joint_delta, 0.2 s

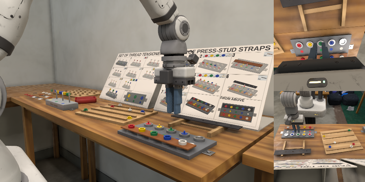R joints 0 22 112 0 46 -3, 536 -3 75, 0 -1 -100, 6 -100 1, 14. Torso joints 400. Camera 65 -409 212, 63 77 -13, 77 -64 -2

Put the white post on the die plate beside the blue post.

R440507471502522558500
